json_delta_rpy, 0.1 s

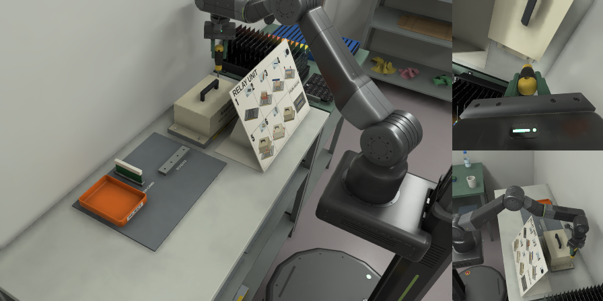R 727 -259 195, 0 0 -100, 87 49 -1, 31. Base. Camera 74 901 934, 34 -66 -68, -87 -50 5

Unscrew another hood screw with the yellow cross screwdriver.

{"arm": {"position": {"x": -0.3, "y": -0.3, "z": 1.4}, "rotation": {"roll": 0.0, "pitch": 0.0, "yaw": 4.9}, "grip": 0.20}}
